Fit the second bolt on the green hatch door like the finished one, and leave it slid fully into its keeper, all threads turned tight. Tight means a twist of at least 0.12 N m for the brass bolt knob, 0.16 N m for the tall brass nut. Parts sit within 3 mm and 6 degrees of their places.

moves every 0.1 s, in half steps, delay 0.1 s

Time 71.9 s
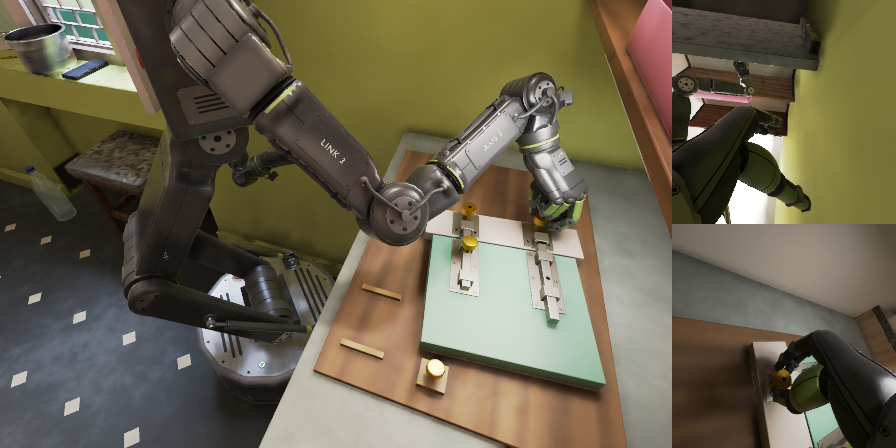C546 R595618367501600502560502420020t515530624i524563625m506566626r490543556l478542551e519593344 L467638479546428551424497564096t515512623i521394624m504394625r487393622l472396602e401608502

R497498501500498500500t500501500m500499500r500500501l500500501
R497498501500494500500t499500500m500501500r500501499l500501499
R498500499500466500500t499498500i500502500m500502500
R498500499500428500500t500496500i500504500m500504500l500500499
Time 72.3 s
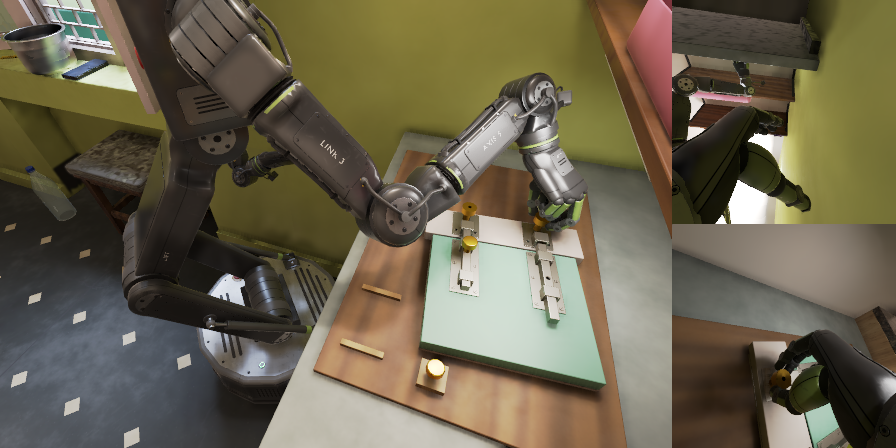C546 R595618367501600502562501421022t515529624i524564625m506567626r490543557l478541552e519593344 L467638478546428551424497564096t515512623i521394624m504394625r487393622l472396602e401608502

R496498499500404500500t500494500i500505500m500505499r500498502l500498502
R496496499500398500500t500494500i500504500m500503499r500498504l500499503
R496496499502400501500t500497500i500503500r500499503l501497504
R497496501502400501500r500499506l501499505
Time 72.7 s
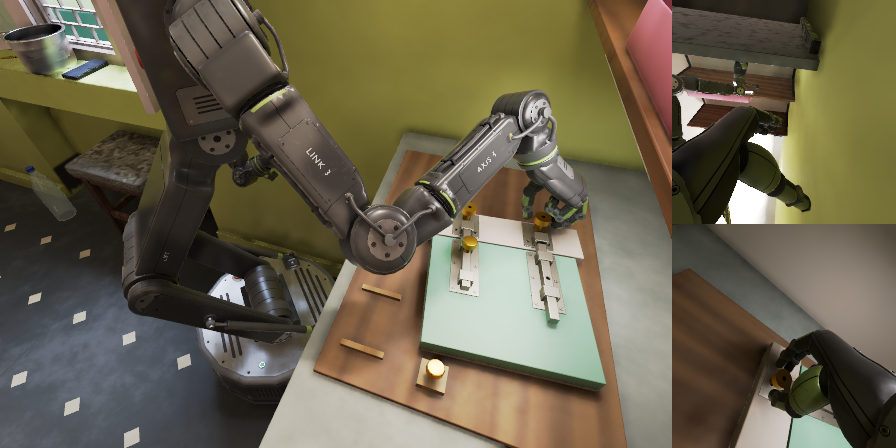C546 R595617366500600501597500475033t515523624i524569625m506571625r490541558l478540553e512590328 L466638478546428551424497564096t515512623i521394624m504394625r487393622l472396602e401608502

R499496502503400499500
R498498499503402499500r500499505e502454461
R498498499503404499500r500500502l500500502e517440468
R499496497503406499500e529448488
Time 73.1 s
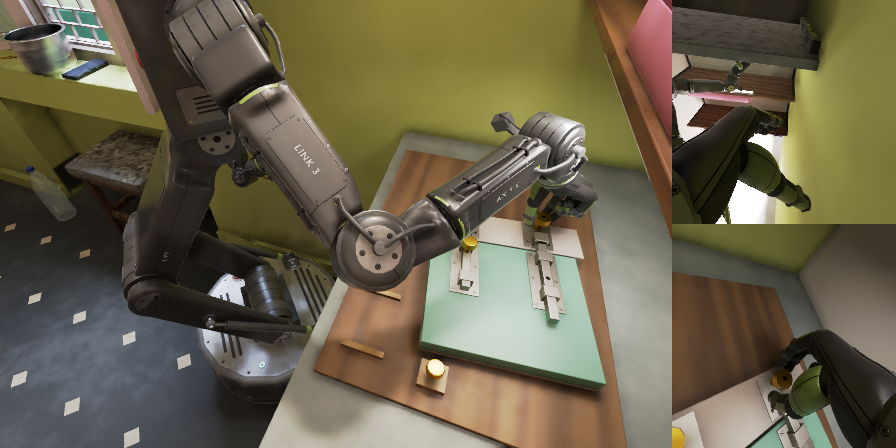C546 R594617367499600500588501548034t515522624i524571625m506571625r490540565l479539558e510581316 L466638478546428551424497564096t515512623i521394624m504394625r487393622l472396602e401608502

R501496496503406499500r500500501
R500496500503402499500
R501496503501400498500
R502498501501400498500
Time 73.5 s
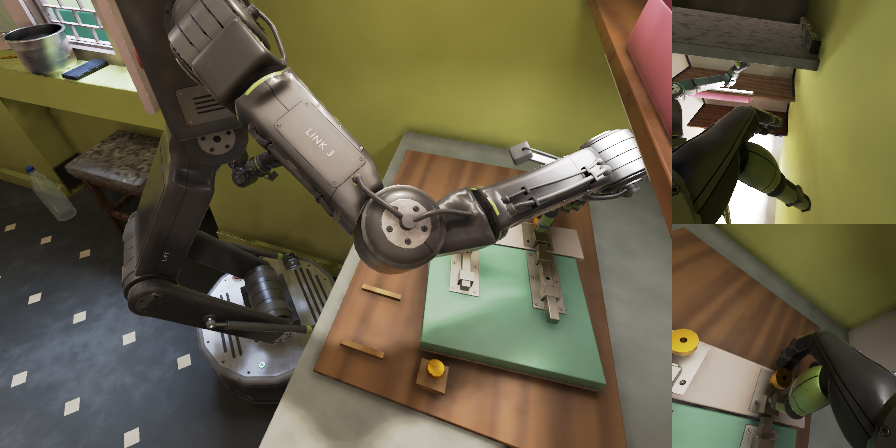C546 R594618366500600500535500594034t515522624i524571625m506571625r490540566l479539559e518575320 L466638478546428551424497564096t515512623i521394624m504394625r487393622l472396602e401608502

R499498502501418498500
R497496501500458500500
hold
R498496499498500499500
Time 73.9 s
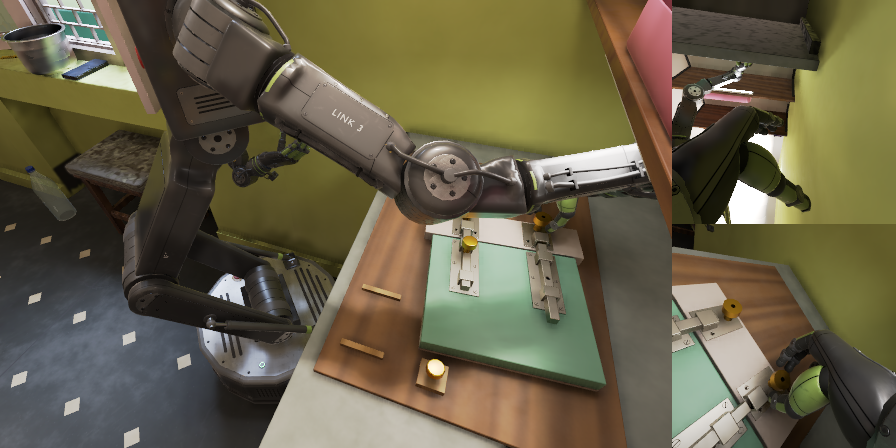C546 R594618366501600501479500598034t515522624i524571625m506571625r490540566l479539559e530570334 L467638479546428551424497564096t515512623i521394624m504394625r487393622l472396602e401608502

hold
hold
R497498501500502500500t500505500i500496500m500495500
R497498501500506500500
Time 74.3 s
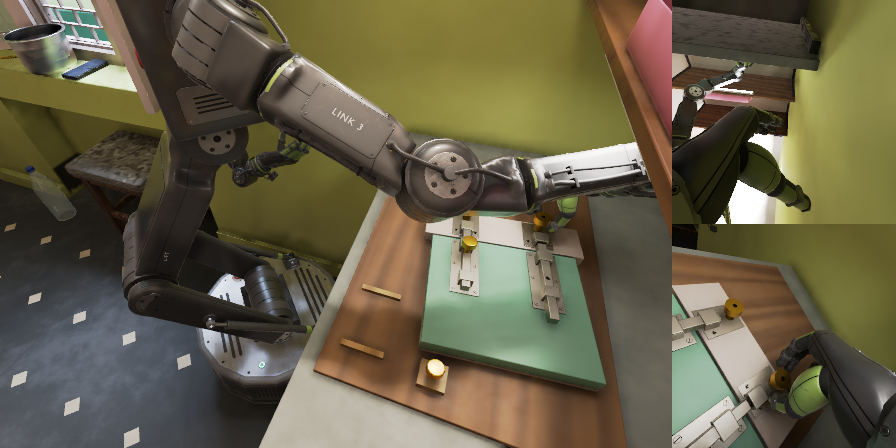C546 R594618366501600500479500598034t515522624i524571625m506571625r490540566l479539559e530570334 L467638478546428551424497564096t515512623i521394624m504394625r487393622l472396602e401608502

R497498501500506500500m500495500
R497498501498506499500t500504500i500496500m500497500
R499498502498506499500t501510498m500496499r500500499
R499498502500512500500t502521493i499491497m499491496r500500497l501500498
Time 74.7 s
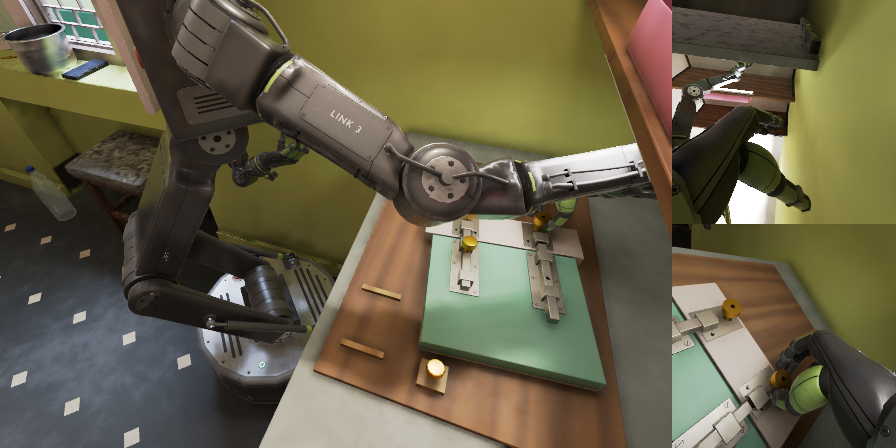C546 R594618366501600500483501598025t515527624i524567625m506566625r490540566l479539559e529571332 L467638478546428551424497564096t515512623i521394624m504394625r487393622l472396602e401608502

R497498501500544500500t501515495i499495498m499493497
R498496503500580500500t501515496i499493498m500492497r500500497l501501497
R498496503501594498500t502516495i499492498m500491497r500500497
R498496503501596498500t502517495r500500497l500500498
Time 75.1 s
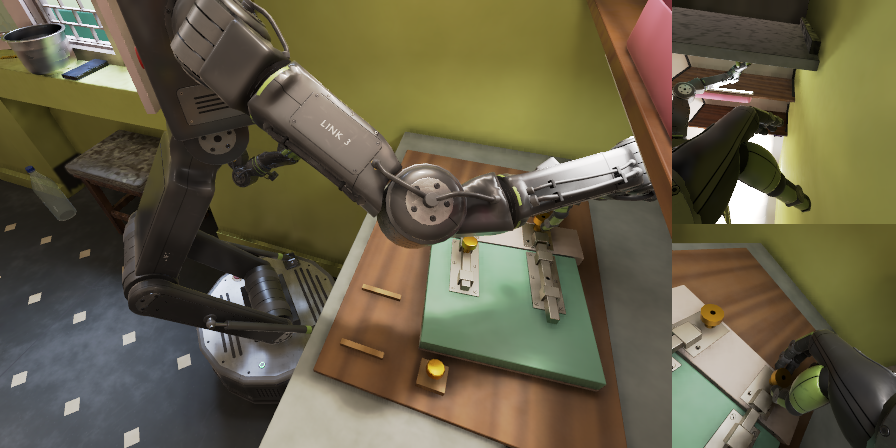C546 R595618366501600499516501599020t515530624i524565624m506565624r490540563l479539557e522574324 L467638478546428551424497565096t515512623i521394624m504394625r487393622l472396602e401608502

R498496506500594500500r500500497l500500498e452508456
R499496509500594500500t502519495i498492498m500490497r500500497l500500498e461538491
R500496507500596500500t502519494l500501498e470562521
R501496506500600500500t503518495i499494499m500492497r500501497l500501498
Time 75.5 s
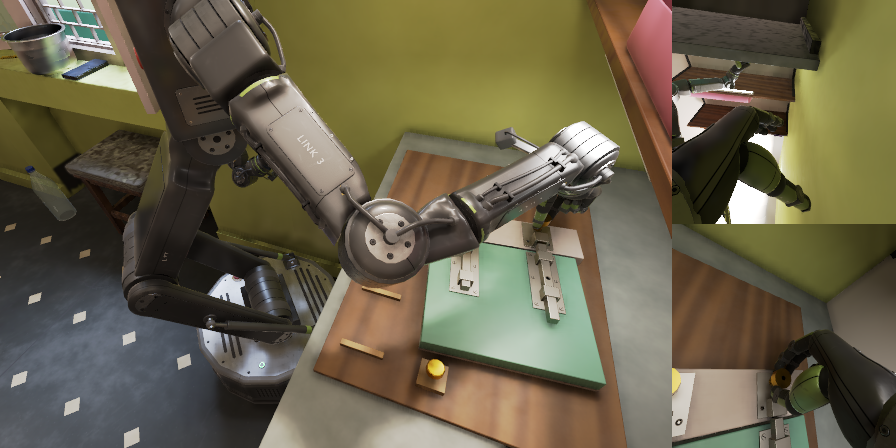C546 R594617366501600500577500564020t514529624i524563624m506564625r491540560l479540554e511579315 L467638478546428551424497564096t515512623i521394624m504394625r487393622l472396602e401608502

R501496506500600500500t503514496i499496499m500493497l500501498
R502498504500600500500t503512497i500497499m500494498e511542560
R502498504500600500500t503509498i500498499m500495498r499501499l500501499
R502498501499602502500t502507498m500496498
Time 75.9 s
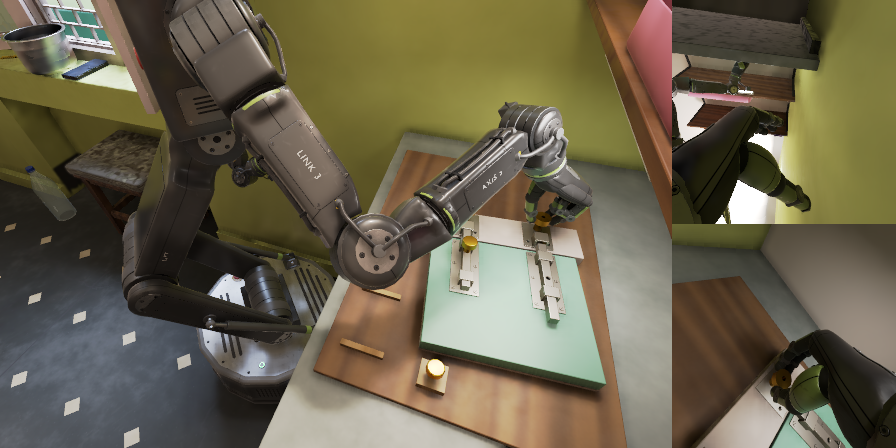C546 R594617367500600502600500495020t515530624i523563625m507565625r491541557l478541552e510589324 L466638478546428551424497564096t515512623i521394624m504394625r487393622l472396602e401608502

R502498501499602502500i499500500r499502499
R502498501496598502500t501507498m499495498
R499496502496568502500t501509498i500498500m499494498
Rt501512497i500496499m499492498
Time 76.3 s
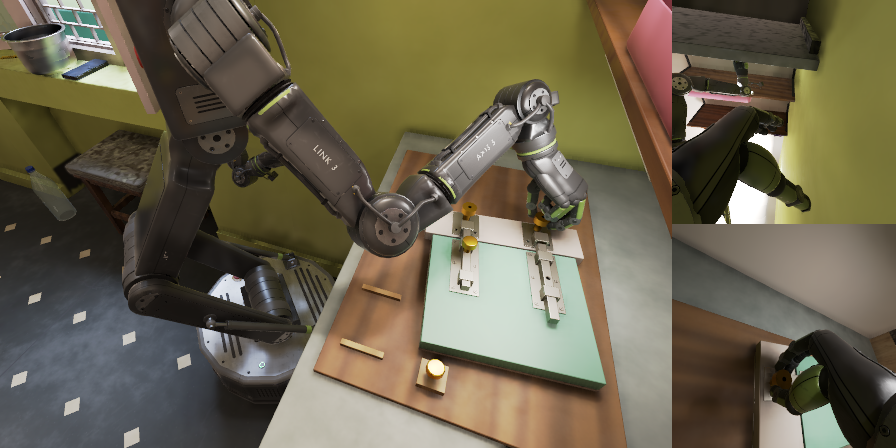C546 R595618366501600503569501428020t516529624i523563625m507565625r490542556l478542551e516594343 L466638478546428551424497564096t515512623i521394624m504394625r487393622l472396602e401608502

Rm500491497
Rt500507499i500499500m500493498
Rt500505499i499500500m500495498
R497498501t500502499i500499500m500498499
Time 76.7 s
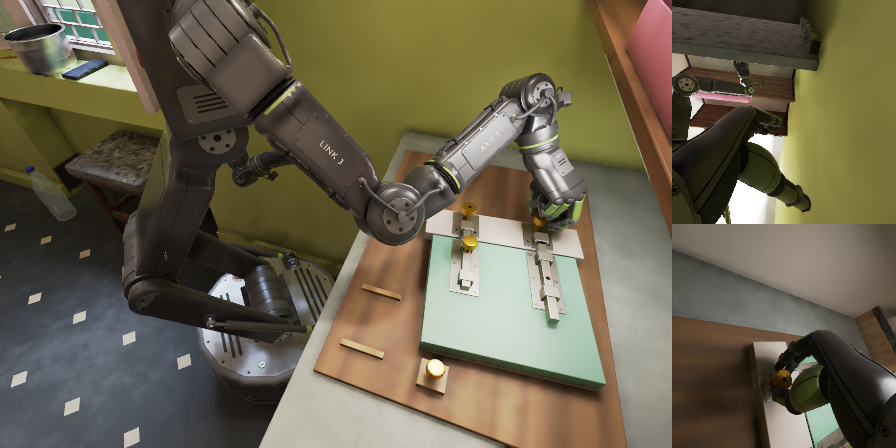C546 R595618366501600502561501421019t516530624i523563625m506565625r490543556l478542551e518594346 L467638478546428551424497564096t515512623i521394624m504394625r487393622l472396602e401608502

R498498499500494500500t500500499i500500499m500501500
R497498498502462501500t500498500i500502500m500503500
R497498498502424501500t500496500i500505500m500505500e470494425
R496498499500404500500t499494501i500507501m500505500r500500503l501498502
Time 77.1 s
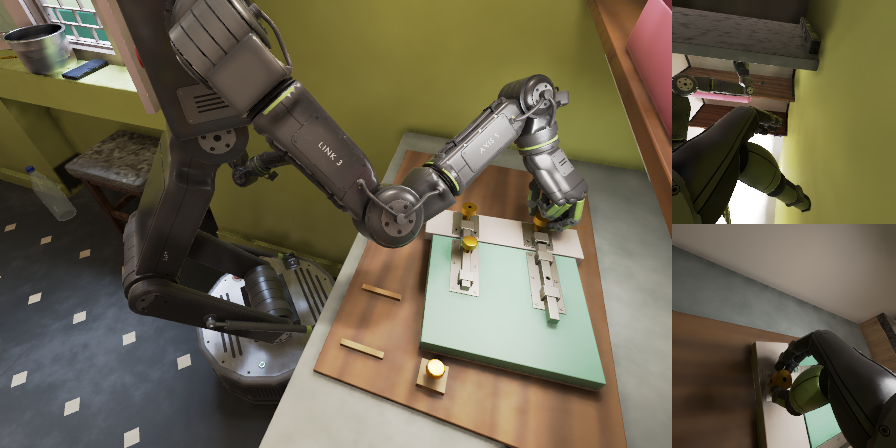C546 R595618366500600502570501429022t516529624i523564624m506567626r490543556l478542551e517594343 L467638479546428551424497564096t515512623i521394624m504394625r487393622l472396602e401608502

R496498499500400500500t499494501m500503500r500499504l501498503
R497498501503398499500t499497500r500498507l501498506
R497496501503398499500
R497496501501402498500r500501503
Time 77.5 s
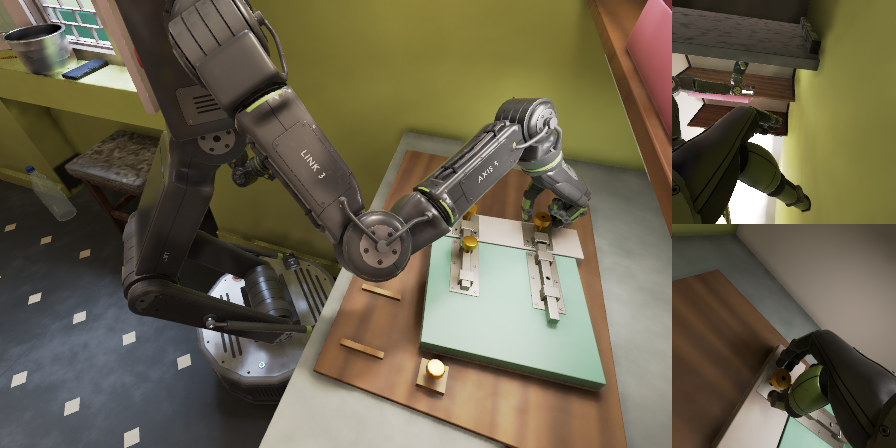C546 R594618366499600501600501496034t515522625i523571625m506572626r490541560l479540555e510590325 L466638478546428551424497564096t515512623i521394624m504394625r487393622l472396602e401608502

R497496501501402498500r500500502l500500502
R498496499503404499500r500500502l500500502
R501496498503404499500
R500498500503402499500r500499501
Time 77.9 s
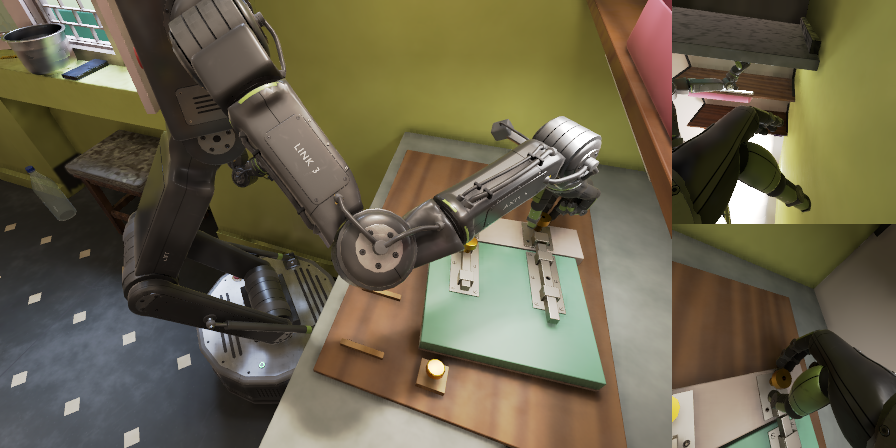C546 R594617366500600500577500564034t515522624i523571625m506572626r490541565l479539559e510581317 L466638478546428551424497564096t515512623i521394624m504394625r487393622l472396602e401608502

R499498502503400499500r500499501
R500498500501398498500
R500498500498400499500
R499496502500426500500
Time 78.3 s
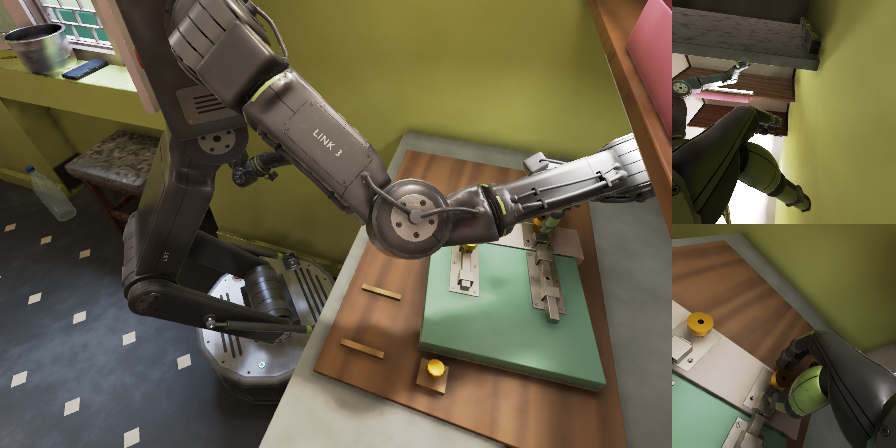C546 R594618366501600500512500599034t515522624i523571625m506572626r490540566l479539559e522577327 L467638478546428551424497564096t515512623i521394624m504394625r487393622l472396602e401608502

R499494502500466500500
hold
hold
hold
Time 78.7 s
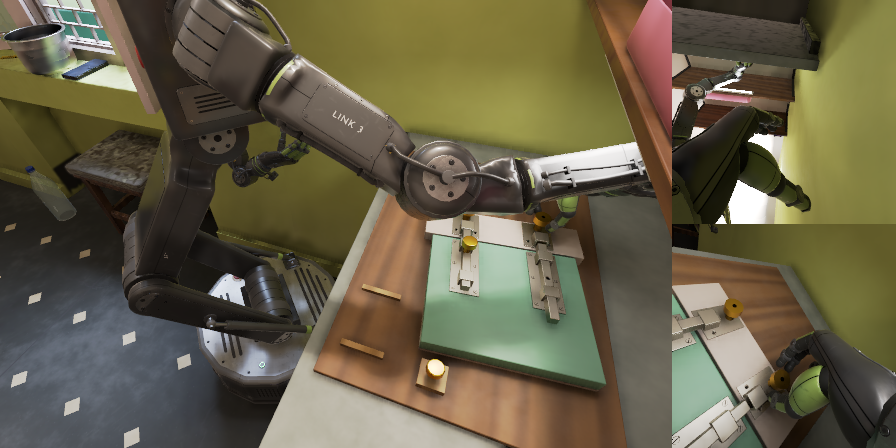C546 R594618366501600500478500598034t515522624i523571625m506572626r490540566l479539559e530572335 L467638479546428551424497564096t515512623i521394624m504394625r487393622l472396602e401608502

hold
R497498501500504500500t500504500i500495500m500494500
R497498501500506500500
R497498501498506499500t500504500i500495500m500494500
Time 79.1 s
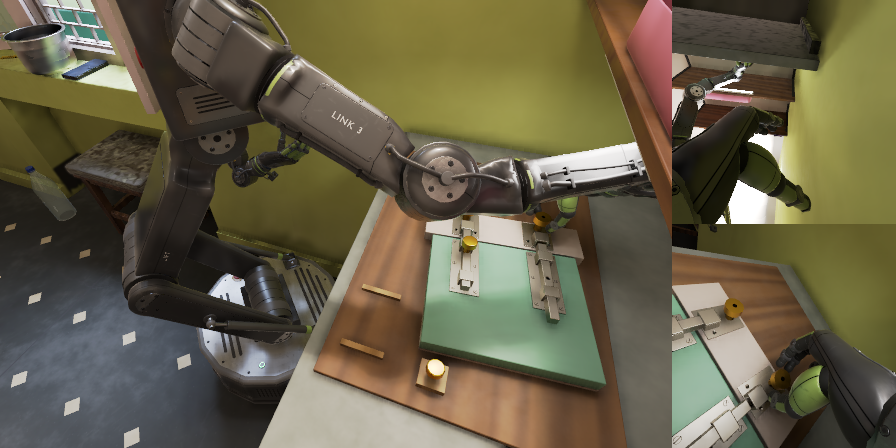C546 R594618366501600500479500598032t515523624i523570625m506570626r490540566l479539559e530572335 L467638478546428551424497564096t515512623i521394624m504394625r487393622l472396602e401608502

R497498501498506499500t500504500i500497500
R499498502500506500500t500503499i500498499m500497499
R499498502500512500500t501512497i499494498m500493497r500501498l500500498
R497498501500544500500t501511497m500494497r500500497l501500497
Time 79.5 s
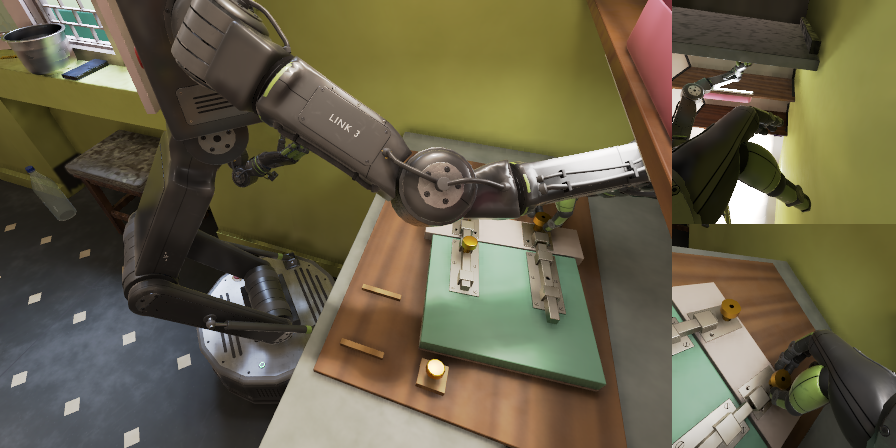C546 R594618366501600499484501599023t515527624i523565625m506565626r490540566l479539559e529573334 L467638478546428551424497564096t515512623i521394624m504394625r487393622l472396602e401608502

R497498501500580500500r500500497
R497496501501596498500t501512497m500495498r500500497l501501497
R496496502501600498500t502514496i499494499m499493498r500500497
R498496503500598500500t503516495i499493498m499492497r500500497l500500498e448518458
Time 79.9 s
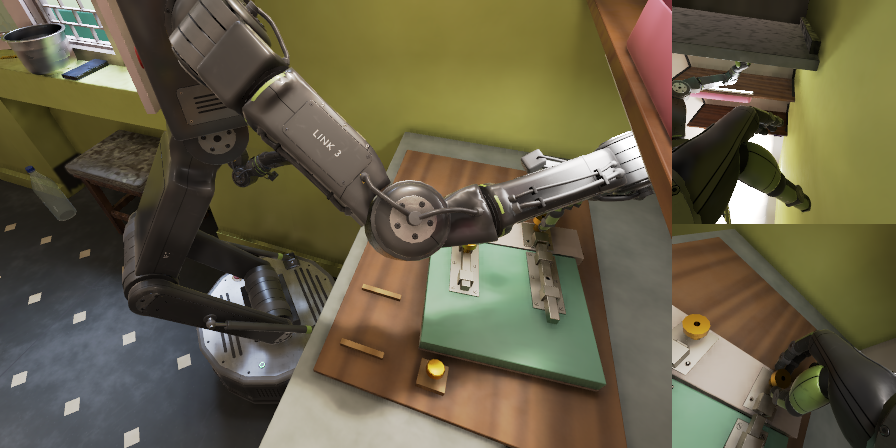C546 R594618366501600500534500594021t514528624i523564625m507564625r490540562l479539556e518578323 L467638478546428551424497564096t515512623i521394624m504394625r487393622l472396602e401608502

R499496504500596500500t503517494i499492497m499490496r500500497l500500498e460534488
R502496504498598499500t502517495i499491497m500488496l500500498
R501496503498600499500t501516496i499492498m500489496r500501497l500501498e486538524
R502498501500600500500t501515496l500501498
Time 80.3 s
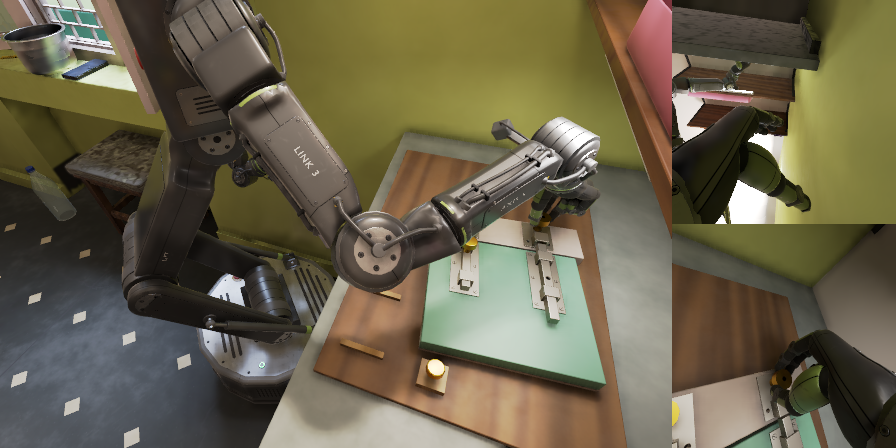C546 R594617366500600500588500547019t516530623i523563624m506565625r490540559l479540553e509584318 L466638478546428551424497564096t515512623i521394624m504394625r487393622l472396602e401608502

R502498501500600500500t501513497i499494499m500491497
R502498501498600499500t501510498i500496499m500493498r500501499l500501499
R502498501498600499500t501507498i500497499m500494498
R500498500499602502500t501505498i500499499m499495498r500501499
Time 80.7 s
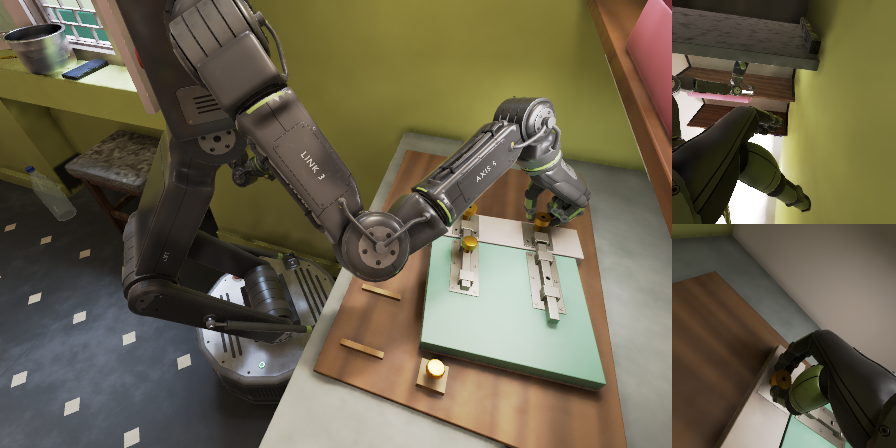C546 R595617367500600502597500474019t515529624i523562625m507565626r490541557l478541551e511593330 L466638478546428551424497564096t515512623i521394624m504394625r487393622l472396602e401608502

R500498500499596502500t501503499m499496499r499501500
R499498502497560501500t500502500i499500500r500501501l501499501
R497498501497522501500t500506499i499498500m500494498l501499502
Rt501509498i500497500m500492497l500500501
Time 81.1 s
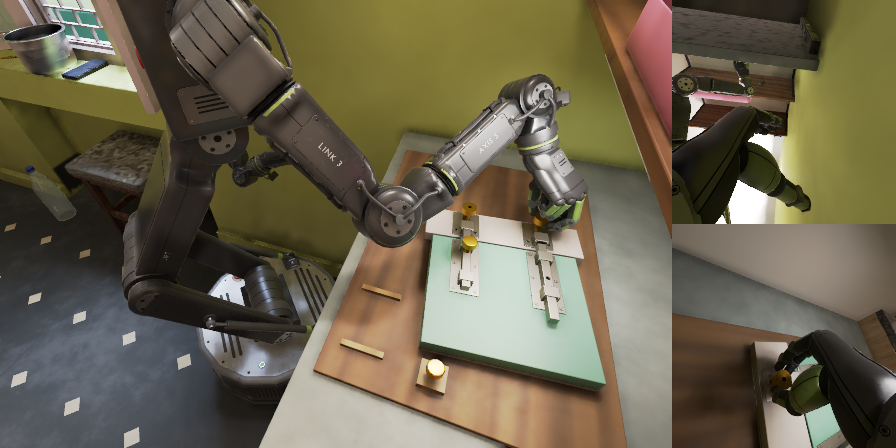C546 R595618366501600502561501421020t515529624i524563625m506565626r490542557l478541551e518595347 L467638479546428551424497564096t515512623i521394624m504394625r487393622l472396602e401608502

Rt500507498r500500499l500501500
Rt500506499m500494498
R498498499500498500500t500502500i499499500m500498500r500500499l501500500
R498498499502490501500t500499500i499501500m500501500r500500501l500499500
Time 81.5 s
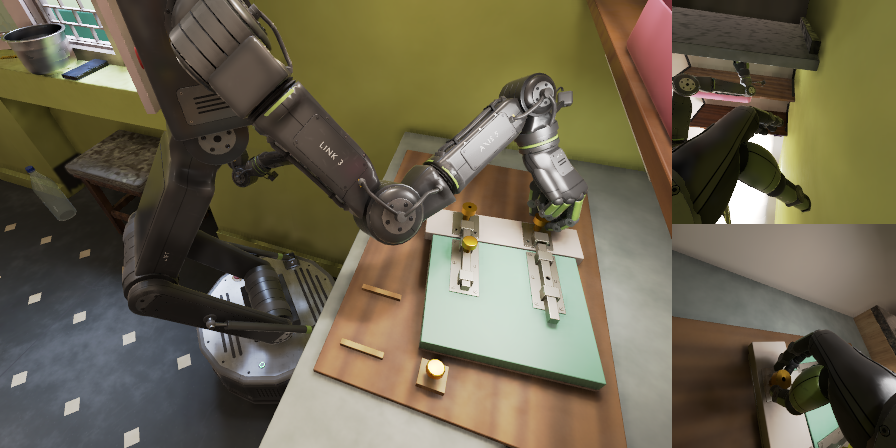C546 R595618366501600502560501420020t516529624i524562625m506565626r490543557l478542552e518595347 L467638478546428551424497564096t515512623i521394624m504394625r487393622l472396602e401608502

R496500499502458501500t500497500i499504500m500503500
R496500499500422500500t499495500i500506500m500505500
R497498498500402500500t499494500i500507500m500506499r500500502l500500502e464484409
R497496501500396500500m500504499r499500504l500499503
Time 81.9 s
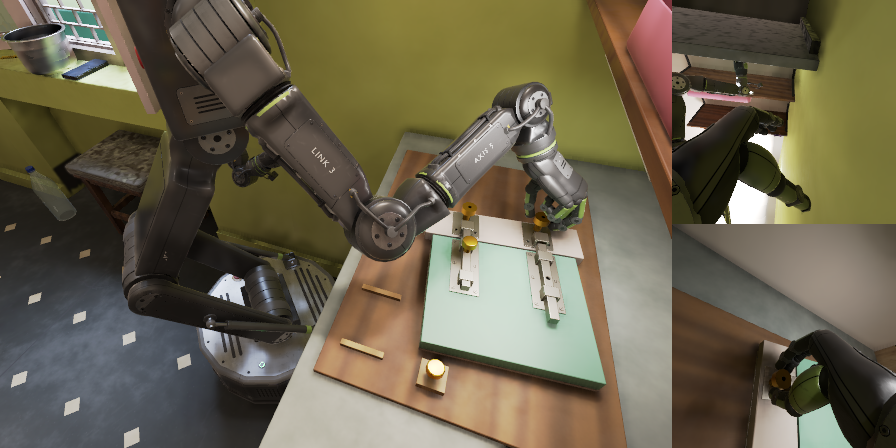C546 R595618366500600501587501451028t516525624i523567625m506569626r490543558l478541552e514595339 L467638479546428551424497564096t515512623i521394624m504394625r487393622l472396602e401608502

R497496501503398499500t500498500m500501499r500498506
R497498501503400499500l501498503
R499496502503402499500i501500500r500500502l501499503
R499496502503402499500r500500502l501499503
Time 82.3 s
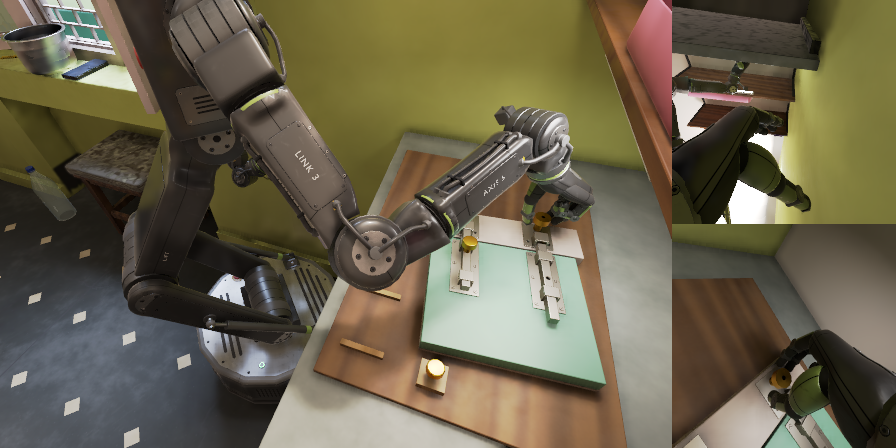C546 R594617366500600500597500526034t515522624i523571625m506572625r490541564l478539556e508588322 L466638478546428551424497564096t515512623i521394624m504394625r487393622l472396602e401608502

R498496499501402498500
R501496498501402498500l500500502
R501496498502402501500r500499501
R500498500502400501500
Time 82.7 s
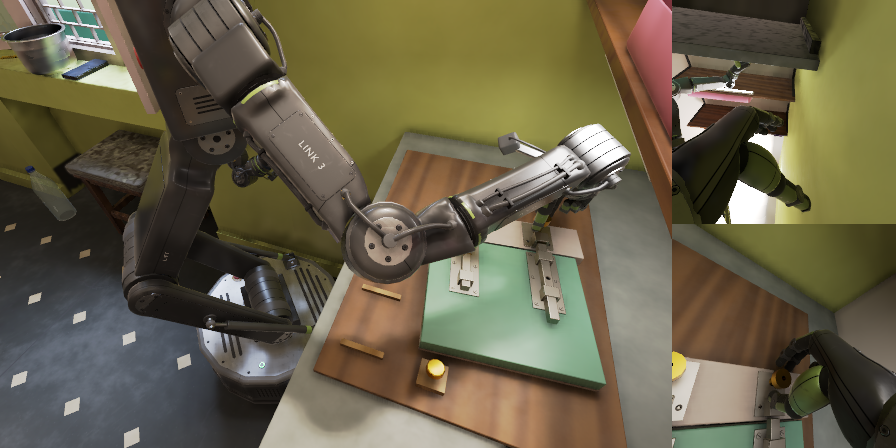C546 R594617366501600499555500584034t515522624i524571625m506572625r490541565l479538559e513581319 L466638478546428551424497564096t515512623i521394624m504394625r487393622l472396602e401608502

R499498502501398498500
R499496502501400498500
R499494502500430500500
R499496502500470500500
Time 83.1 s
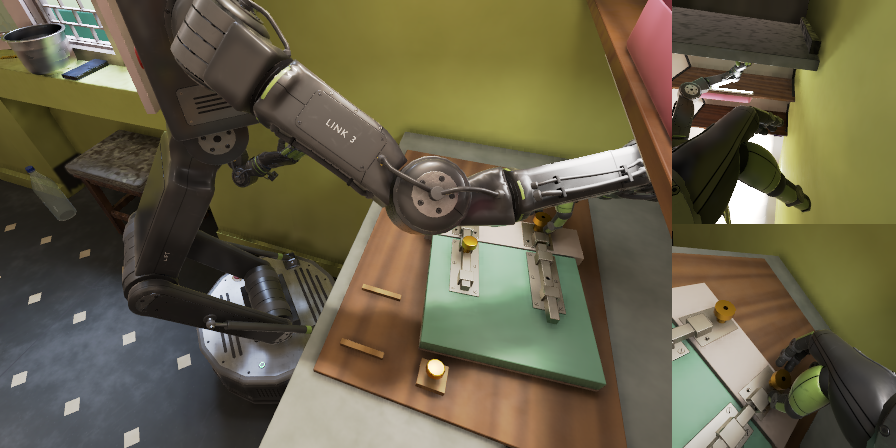C546 R594618366501600500484500599034t515522624i524571625m506571625r490540566l478539559e527574332 L467638478546428551424497564096t515512623i521394624m504394625r487393622l472396602e401608502

hold
hold
R498496499
hold
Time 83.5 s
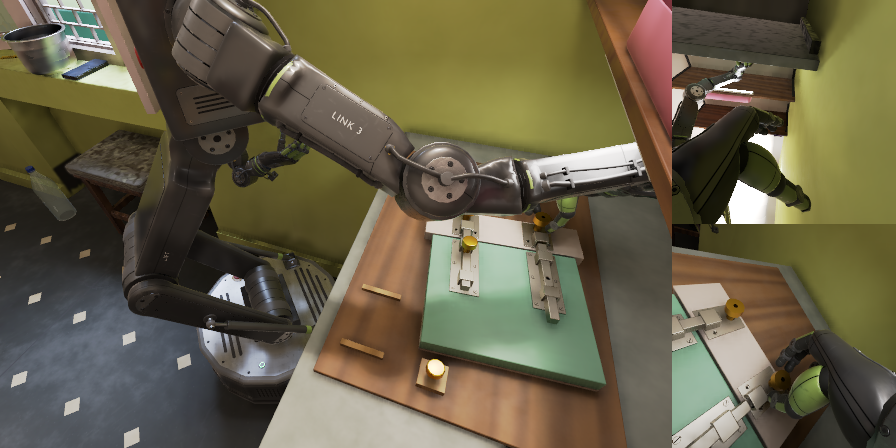C546 R594618366501600500478500598034t515522624i524571625m506571625r490540566l478539559e530572335 L467638478546428551424497564096t515512623i521394624m504394625r487393622l472396602e401608502

Rt500504500i500495500m500495500
R497498501498502499500
R498498499498506499500t500504500i500494500m500495500
R498498499500506500500t500504500m500497500
R497498501500506500500t499500500i500499500m500499500
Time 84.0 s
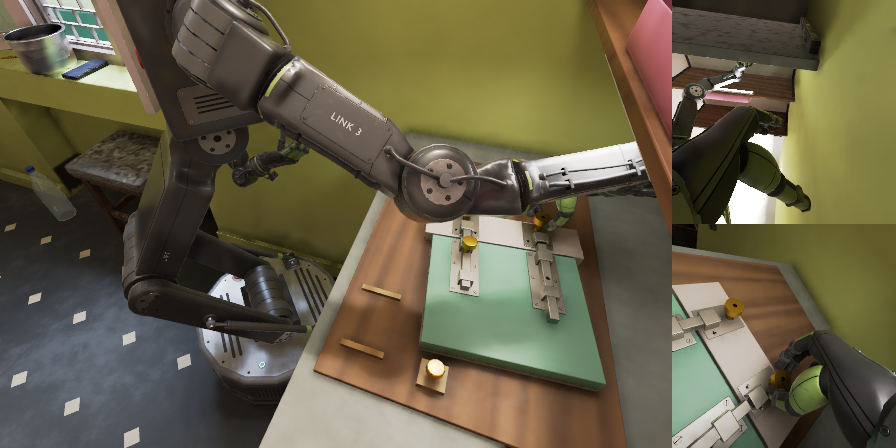C546 R594618366502600499480501598026t515526624i524566626m506567625r490540566l478539559e529572335 L467638478546428551424497564096t515512623i521394624m504394625r487393622l472396602e401608502

R497498501500506500500t500507498i499496498m500496498r500500499l500501499
R499498502500516500500t501516495i498492497m500493497r500500497l501500497
R499498502500552500500t501513496i499493498l501501497
R497498501500586500500t502514496i499493498r500500497
